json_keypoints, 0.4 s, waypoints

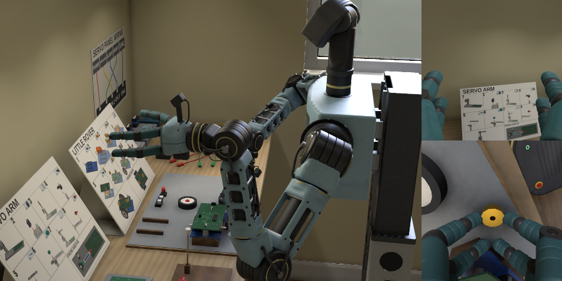R 328 -182 34, 13 24 -96, -87 49 0, 21, tips 18 -17 131, 19 20 131, -19 9 128, -19 -10 128. L 471 372 486, 98 -19 -7, -19 -98 3, 112, tips 19 66 131, 19 -66 131, -19 -66 131, -19 66 131. Base. Camera 81 1598 980, 17 -91 -37, -98 -18 0
{"right": {"points": [312.1, -210.5, 148.9, 345.6, -191.6, 33.4, 309.9, -171.5, 33.6], "thumb": [18.5, -17.4, 130.7], "index": [18.6, 19.7, 130.8], "middle": [-18.6, 9.1, 128.4], "ring": [-18.6, -10.5, 128.4]}, "left": {"points": [353.2, 395.2, 494.1, 458.0, 307.3, 487.6, 483.2, 436.5, 483.4], "thumb": [18.6, 66.1, 131.0], "index": [18.6, -66.2, 131.0], "middle": [-18.6, -66.1, 131.0], "ring": [-18.6, 66.2, 131.0]}, "base": [0.0, 0.0, 0.000]}

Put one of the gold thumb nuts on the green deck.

{"right": {"points": [330.1, -188.3, 207.4, 358.7, -167.6, 92.0, 337.1, -153.4, 92.1], "thumb": [18.5, -13.9, 129.4], "index": [18.6, 11.9, 129.3], "middle": [-18.6, 11.7, 129.4], "ring": [-18.6, -11.8, 129.1]}, "left": {"points": [352.8, 395.0, 494.2, 457.6, 307.2, 487.8, 482.8, 436.4, 483.7]}}
